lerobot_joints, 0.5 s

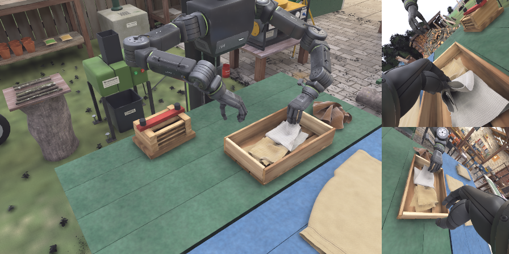R joints 105 76 -107 97 117 -58 -42, 500 -341 231, -1 0 -100, 57 82 0, 34, tips 12 17 104, 18 63 106, 3 63 105, -11 63 102, -24 65 92. L joints 68 21 -83 72 113 -47 -58, 537 -56 101, -1 -26 -97, 0 97 -26, 0, tips 9 -38 104, 18 -39 105, 2 -45 106, -10 -38 103, -24 -40 91. Torso joints 742. Base. Camera 1149 -941 858, -67 44 -60, 59 81 -6
{"right_j1.pos": 105.2, "right_j2.pos": 75.9, "right_j3.pos": -106.9, "right_j4.pos": 97.0, "right_j5.pos": 117.2, "right_j6.pos": -58.3, "right_j7.pos": -42.1, "right_grip.pos": 42, "right_thumb_x.pos": 12.2, "right_thumb_y.pos": 16.6, "right_thumb_z.pos": 104.3, "right_index_x.pos": 17.8, "right_index_y.pos": 62.8, "right_index_z.pos": 105.7, "right_middle_x.pos": 3.4, "right_middle_y.pos": 62.9, "right_middle_z.pos": 105.2, "right_ring_x.pos": -10.6, "right_ring_y.pos": 62.8, "right_ring_z.pos": 102.1, "right_little_x.pos": -23.6, "right_little_y.pos": 64.7, "right_little_z.pos": 91.9, "left_j1.pos": 67.8, "left_j2.pos": 20.8, "left_j3.pos": -82.6, "left_j4.pos": 72.4, "left_j5.pos": 112.9, "left_j6.pos": -46.8, "left_j7.pos": -58.1, "left_grip.pos": 0, "left_thumb_x.pos": 9.3, "left_thumb_y.pos": -38.4, "left_thumb_z.pos": 103.7, "left_index_x.pos": 18.4, "left_index_y.pos": -39.3, "left_index_z.pos": 104.6, "left_middle_x.pos": 2.5, "left_middle_y.pos": -44.5, "left_middle_z.pos": 106.3, "left_ring_x.pos": -10.3, "left_ring_y.pos": -38.0, "left_ring_z.pos": 102.5, "left_little_x.pos": -23.5, "left_little_y.pos": -40.2, "left_little_z.pos": 91.5, "t1.pos": 742.4, "forward.pos": 0.0, "left.pos": 0.0, "turn_left.pos": 0.0}

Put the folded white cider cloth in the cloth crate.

{"right_j1.pos": 105.2, "right_j2.pos": 75.8, "right_j3.pos": -106.9, "right_j4.pos": 97.0, "right_j5.pos": 117.2, "right_j6.pos": -58.3, "right_j7.pos": -42.1, "right_grip.pos": 42, "right_thumb_x.pos": 12.3, "right_thumb_y.pos": 17.3, "right_thumb_z.pos": 104.3, "right_index_x.pos": 17.6, "right_index_y.pos": 63.6, "right_index_z.pos": 105.7, "right_middle_x.pos": 3.5, "right_middle_y.pos": 63.0, "right_middle_z.pos": 105.3, "right_ring_x.pos": -10.5, "right_ring_y.pos": 63.2, "right_ring_z.pos": 102.1, "right_little_x.pos": -23.6, "right_little_y.pos": 64.9, "right_little_z.pos": 91.9, "left_j1.pos": 66.9, "left_j2.pos": 20.2, "left_j3.pos": -81.5, "left_j4.pos": 68.4, "left_j5.pos": 113.9, "left_j6.pos": -48.8, "left_j7.pos": -62.0, "left_grip.pos": 0, "left_thumb_x.pos": 23.0, "left_thumb_y.pos": -86.9, "left_thumb_z.pos": 58.9, "left_index_x.pos": 12.4, "left_index_y.pos": -10.3, "left_index_z.pos": 83.6, "left_middle_x.pos": 5.0, "left_middle_y.pos": -26.0, "left_middle_z.pos": 94.6, "left_ring_x.pos": -10.3, "left_ring_y.pos": -38.8, "left_ring_z.pos": 102.1, "left_little_x.pos": -23.4, "left_little_y.pos": -40.8, "left_little_z.pos": 91.5, "t1.pos": 742.4, "forward.pos": -0.2, "left.pos": 0.0, "turn_left.pos": 0.0}
